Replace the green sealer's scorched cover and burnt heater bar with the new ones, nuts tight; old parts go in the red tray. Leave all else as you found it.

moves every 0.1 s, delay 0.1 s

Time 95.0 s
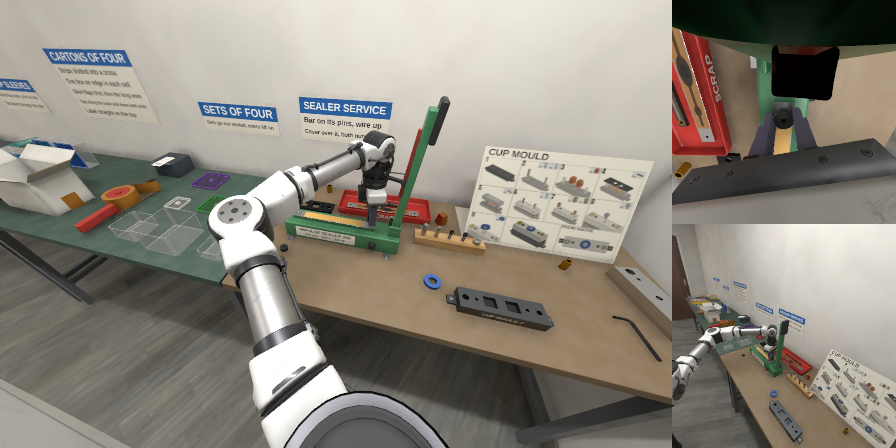C540 R527613384500600500502500400025e462566323

R499509500500503500500
R499509500500524500500e499504500
R499503500501547500500e500505501
R499502500501559500500e500506501
R499502500502558500500
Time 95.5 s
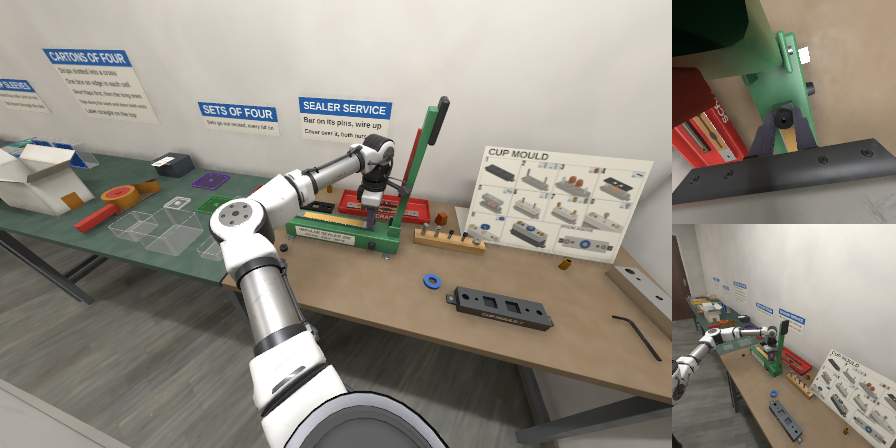C540 R527615384500600500459500409025e462568323

R499502499502538500500
R499502499501515500500
hold
hold
R498502499500500499510
R498502499500500499504
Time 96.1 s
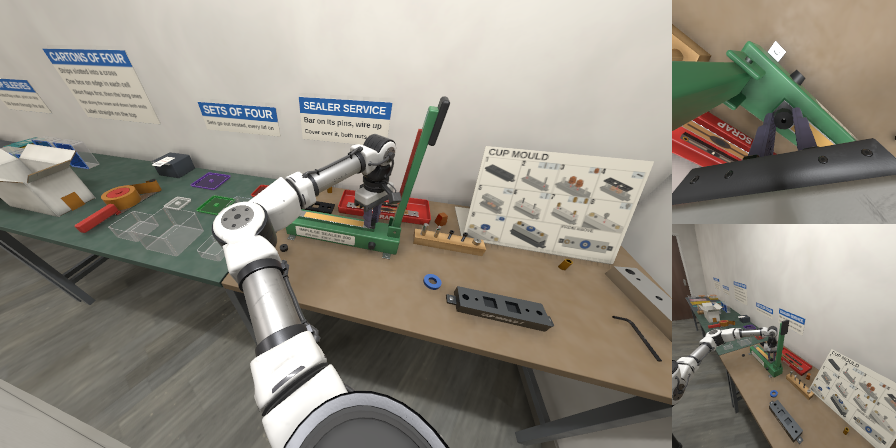C540 R527615384500600500424500435025e462570323

R498501501
R496501507499500495500
R494499514498500491500e497505499
R492499508498500493500
R493499496
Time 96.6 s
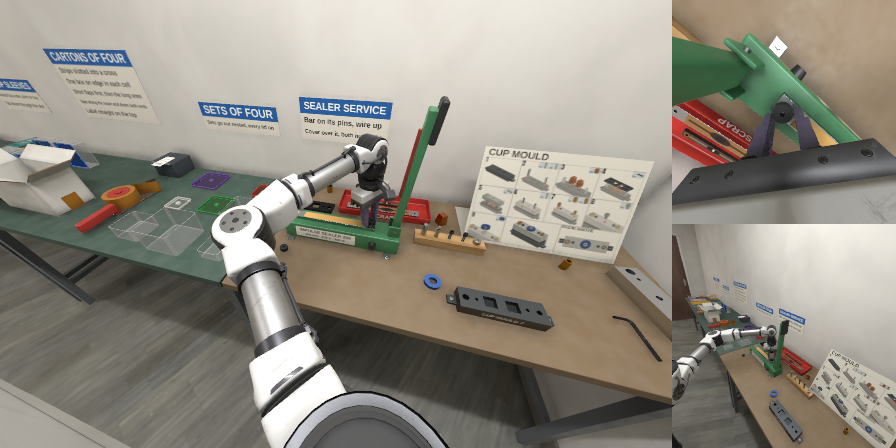C540 R526615387506600498424504436029e461572323

R505499482
R517500476
R518499480
R510499497
R496500515
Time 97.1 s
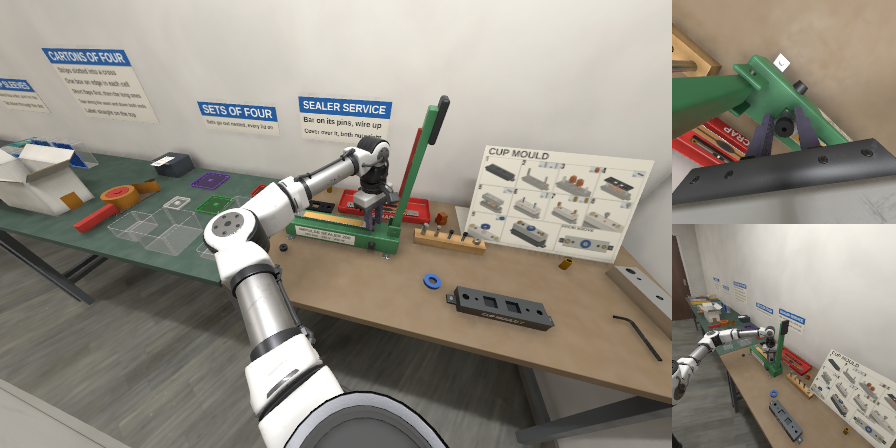C540 R529615381509600499424506435029e458573322

R484501524e505498503
R482501517
R489501501
R503500484
R516499476
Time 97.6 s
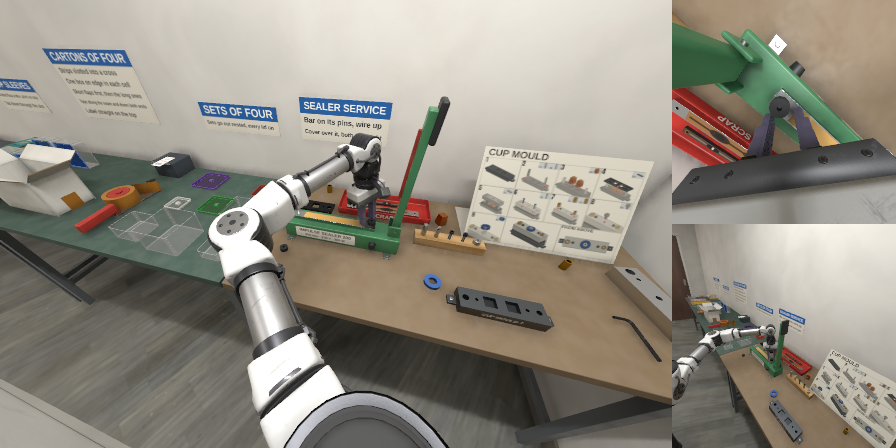C540 R524615387508600497424505435029e459573322

R519499480
R510499497e507497504
R496499515e508495504
R484501524
R482500517
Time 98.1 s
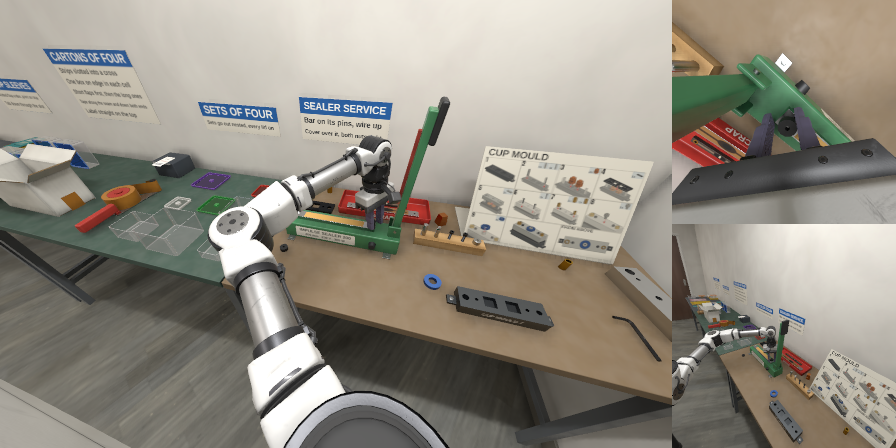C540 R529614383508600497424505436030e460572323

R489500501
R503500484
R516500476
R518499480
R510499497e507496504
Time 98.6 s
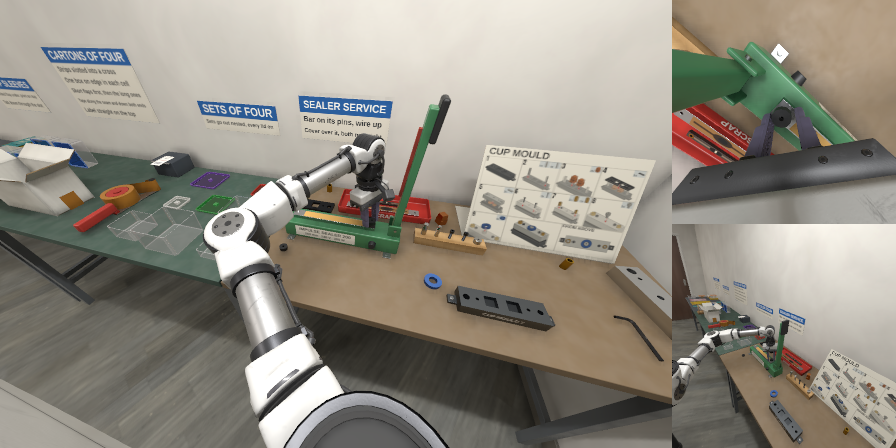C540 R526614384509600499424506435031e458572321

R496500515
R484501524
R482501517
R489501501
R503500484
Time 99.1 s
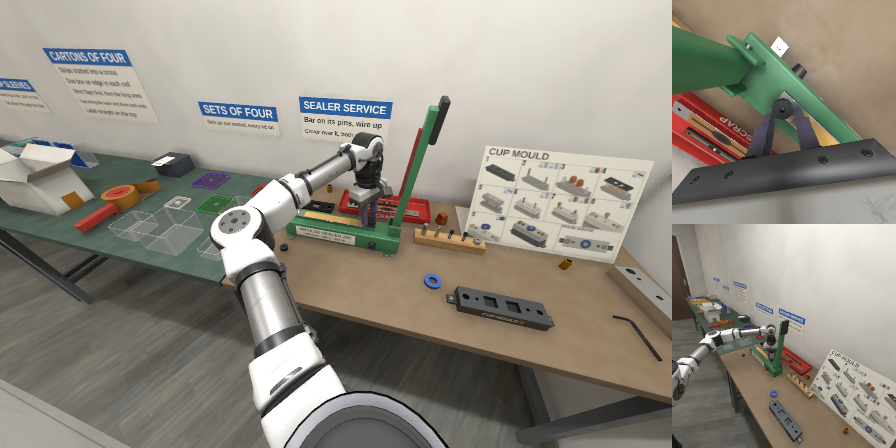C540 R525614387508600497424505435029e460572323

R517499476e496496497
R519499480e502496501
R510499497
R496500516
R484502524
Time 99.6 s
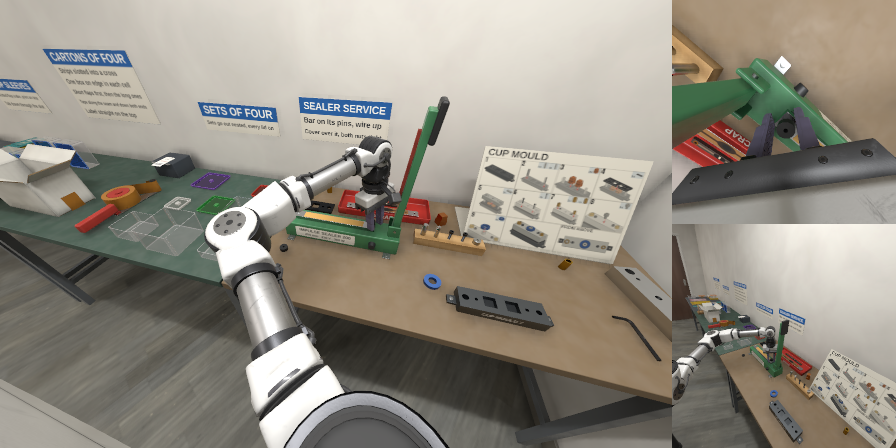C540 R530614382509600498424506435029e460572322

R482501517
R489501501
R503500484e491497494
R516499476
R519499480
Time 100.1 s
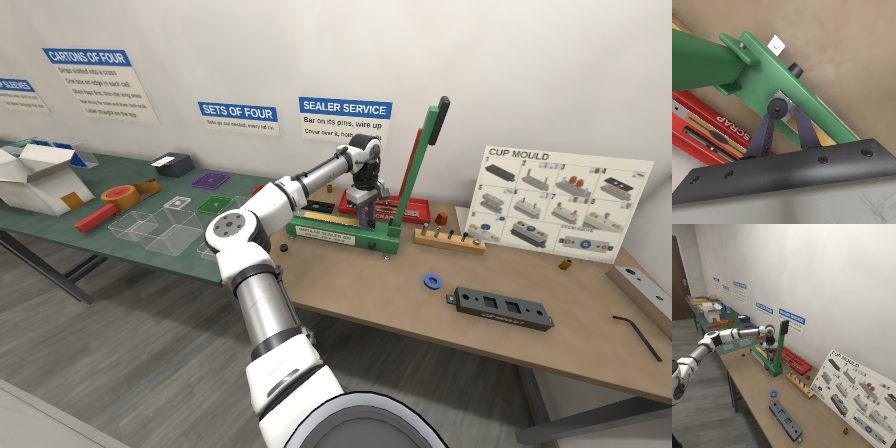C540 R524615386509600498424505435031e458573321

R512499495
R506499503
hold
R501500500
hold
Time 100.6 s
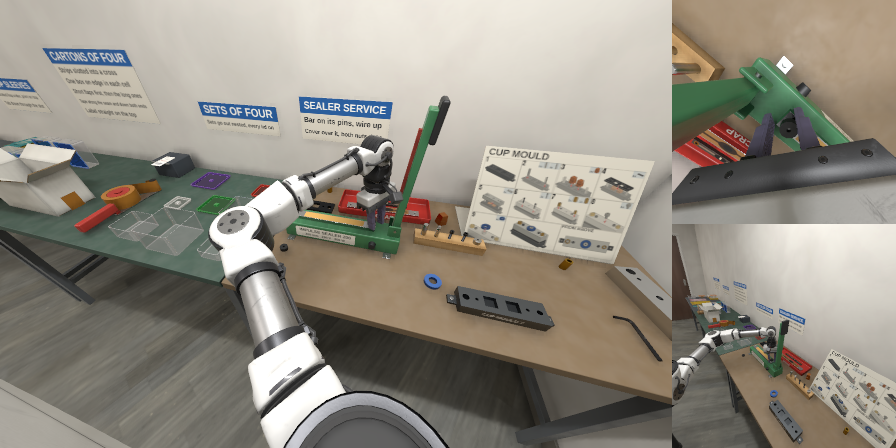C540 R531614382508600498424505435029e460572323

R499500503
R490500514
R481500524
R482500518
R489500501e492498495
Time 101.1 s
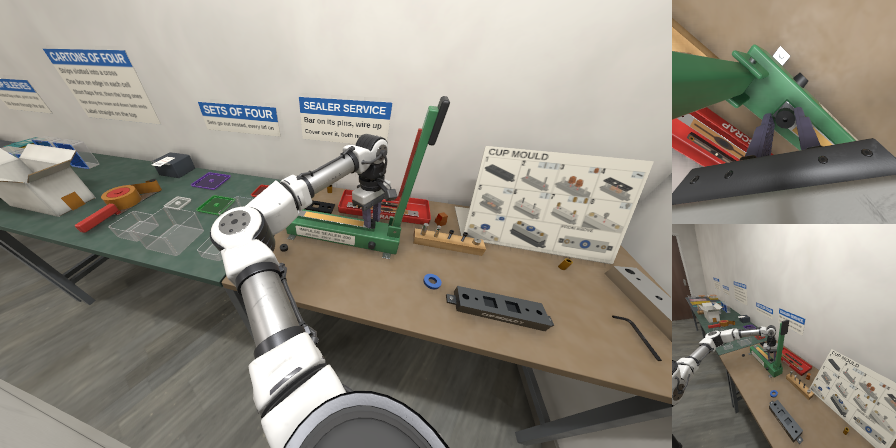C540 R527614386508600497424504435030e461573323

R503500484e491496494
R516499476
R518499481
R510499497
R496500515
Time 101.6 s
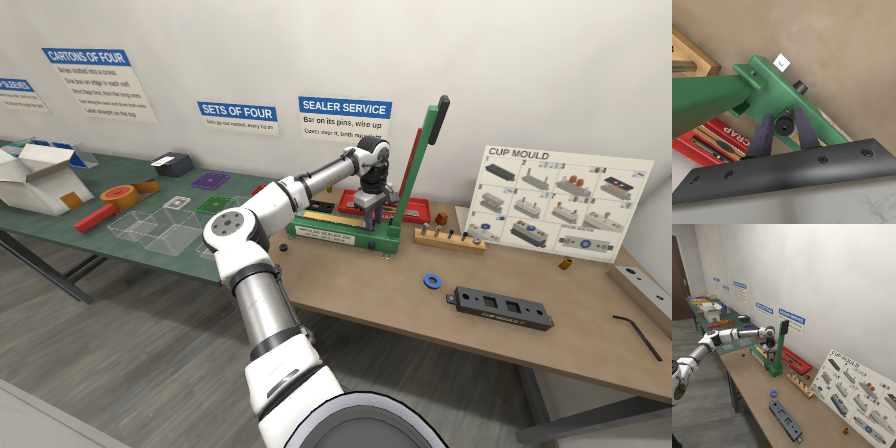C540 R529615381509600499424506435030e459572321

R484501524
R481501518
R488501502e492498495
R503500485e491497494
R517499476e494498496
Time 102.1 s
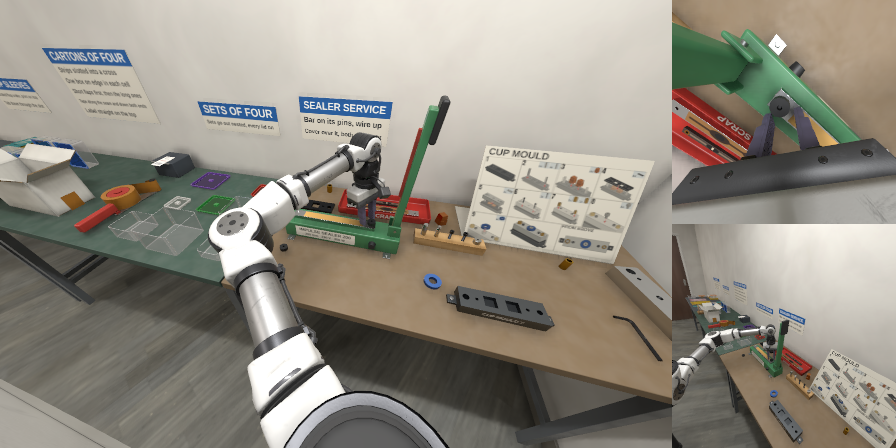C540 R524615386508600497424505435029e459573322

R522499478
R516499489
R497500513
R483502525
R480501520
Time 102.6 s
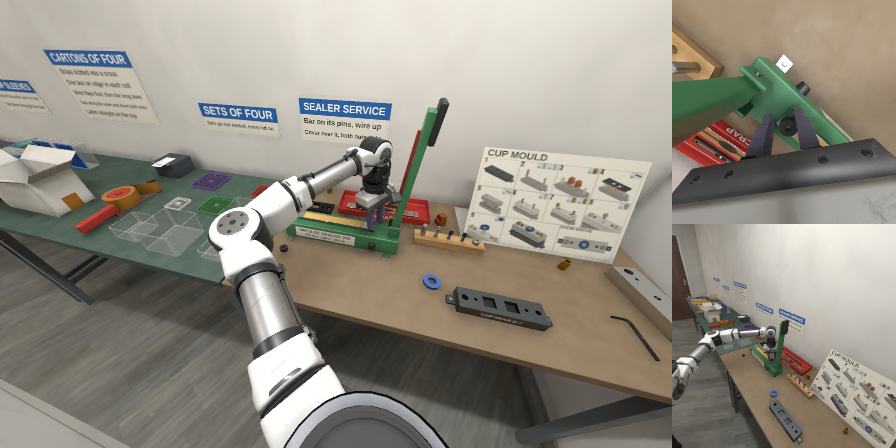C540 R530615383508600497424504436031e460573323

R488500503
R503499484e491498494
R516499476e495495496
R521499479
R514499492
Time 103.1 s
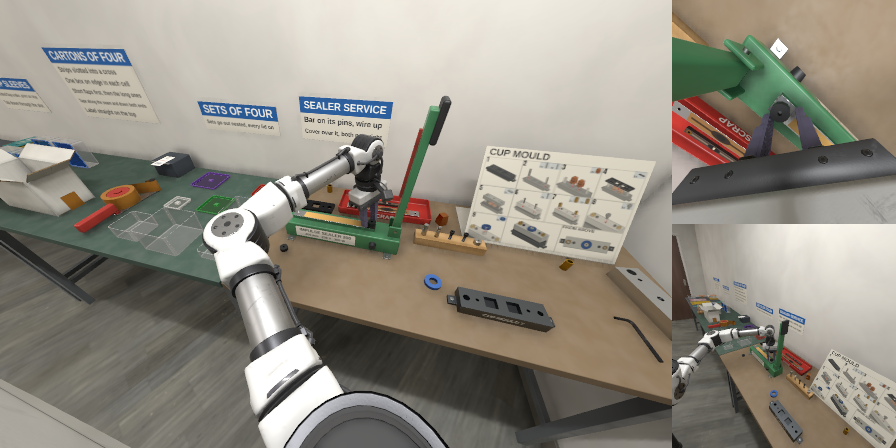C540 R527615383509600499425506434031e458572321

R497500514
R483502524
R480501520
R488501504
R500501492502500505500
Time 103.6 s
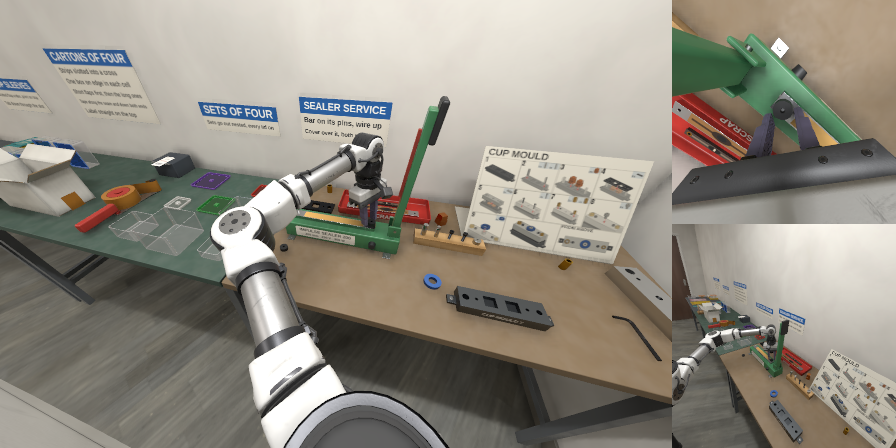C540 R525615387509600497424505435029e460573323

R509501490503500509471
R511501490e507490503
hold
R500499499500501501500
hold
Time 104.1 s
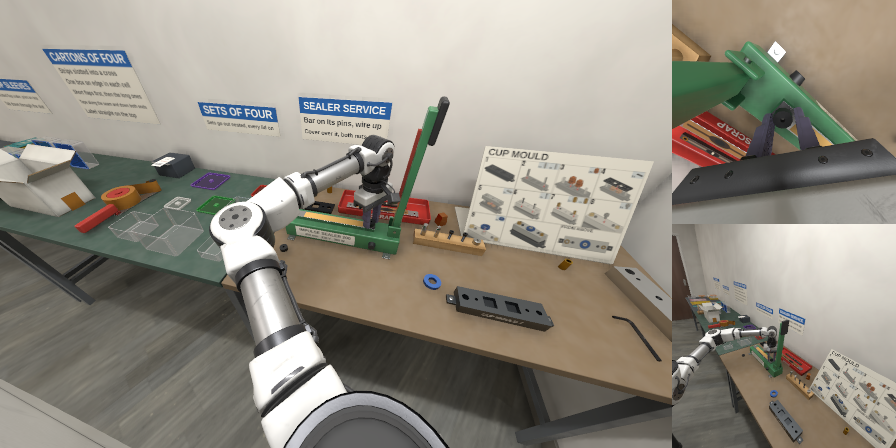C540 R527615384501600501424501435026e461570323

hold
R499501499500504500500
R499501499500525500500
R499501499501548500500e501503501
R499501499501560500500
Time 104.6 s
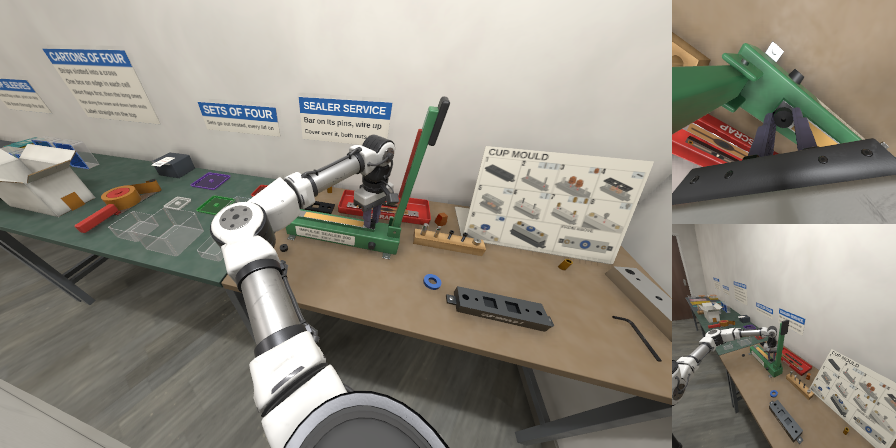C540 R527615384500600500416500446025e461571323

R499500499501560500500e498504499
R499500499501540500500
hold
hold
hold
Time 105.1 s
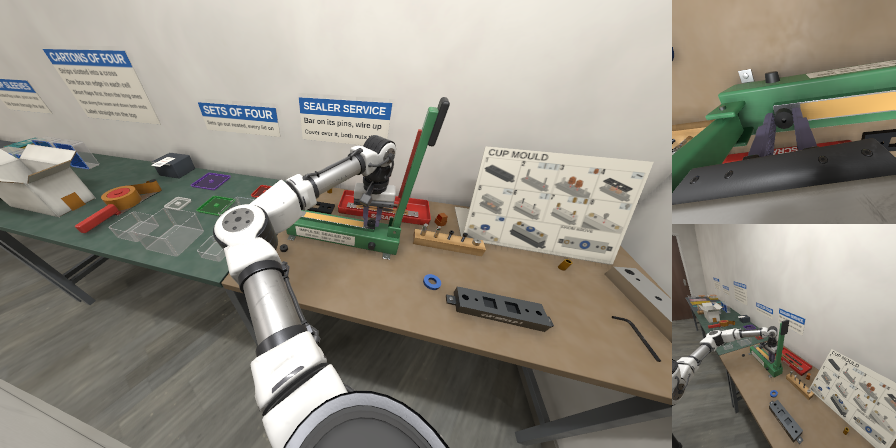C540 R527615384500600500402500518025e462572324

R498500500500502500517
hold
hold
hold
hold
hold
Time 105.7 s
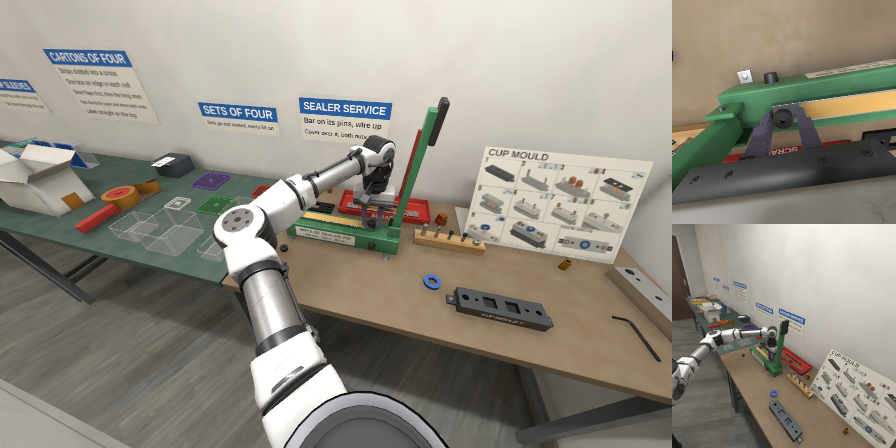C540 R527615384499600500402499519033e462572323

R501501500
hold
hold
hold
R500496500
R499491500500499500500
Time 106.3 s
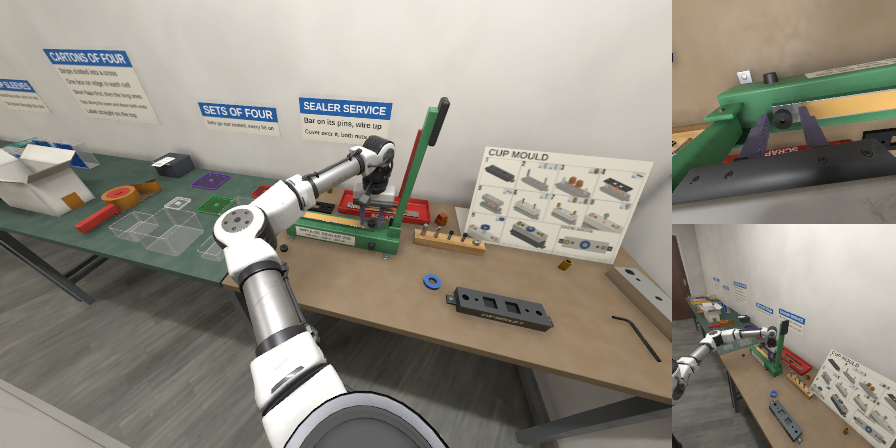C540 R527615384500600500402500520041e462572323

R495485499500497500500
R488482498500495500500
R475483497500489500500
R461487495500483500500e475493482
R449492493499478500500e468493475
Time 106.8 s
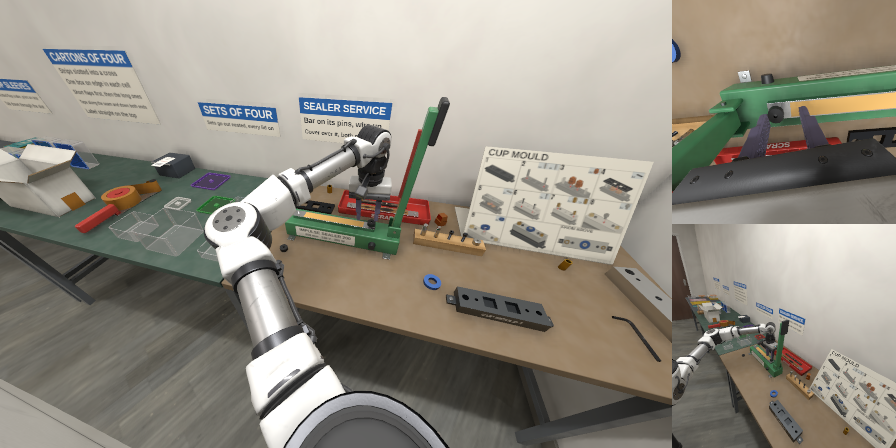C540 R522608383500600500401500511041e458569321

R441496492499474500500e465497471
R436499492499472500500e464499467
R436501491500472500500
R437505491500472500500
R440510492499473500500e475506471
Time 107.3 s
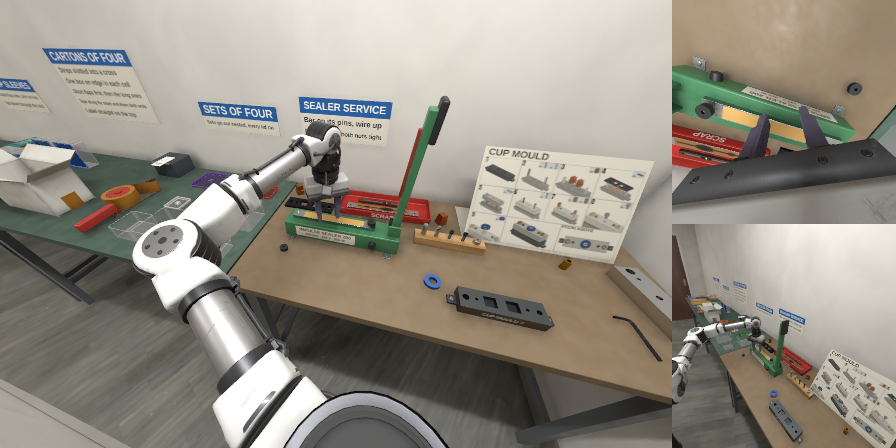C540 R491606378500600500406500465041e441567305

R444520493499473500500e478508472
R450528493499473500500e481512475
R460532494499477500500e485514479
R470531495500482501500
R482524497500489501500
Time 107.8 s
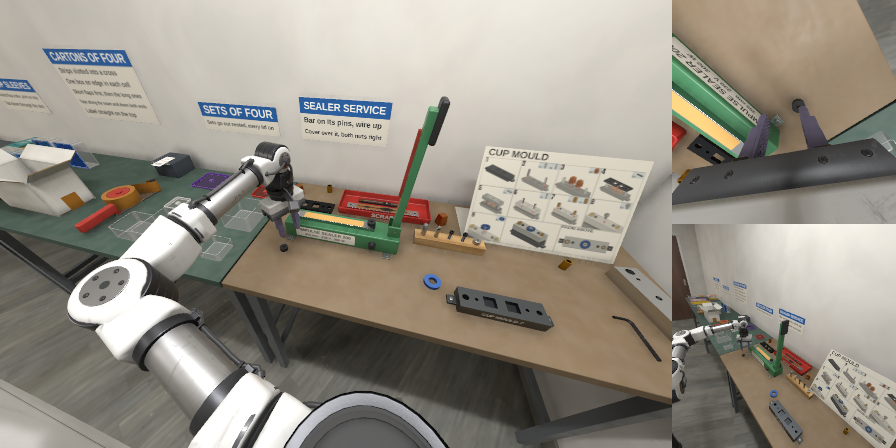C540 R464617374501600500433500426041e430573291

R491515499500494500500
R496507500
hold
hold
hold
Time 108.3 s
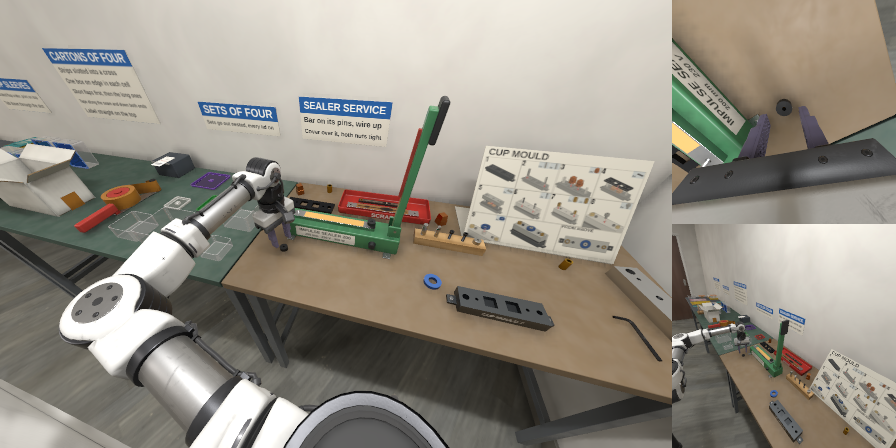C540 R458624373500600500442500419041e428577288

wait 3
R500505500
R500512500
R500518500
R501521500
R501517500
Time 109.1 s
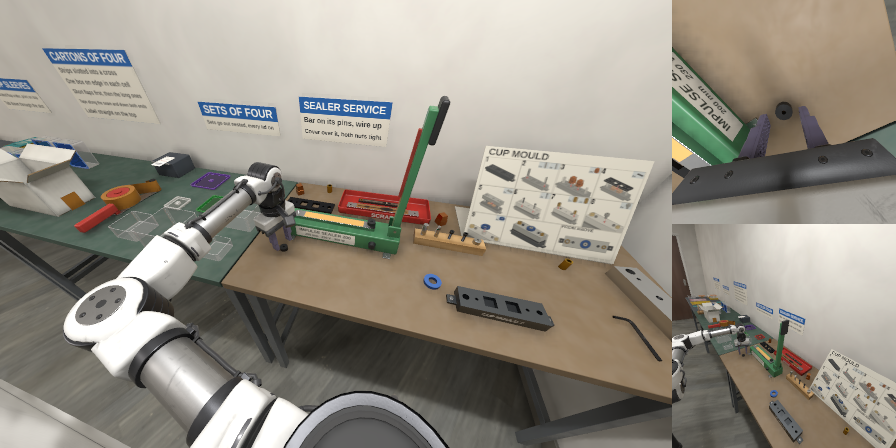C540 R458628373500600500442500419041e428579288

R500511500
hold
hold
hold
R500500500500500500460
hold
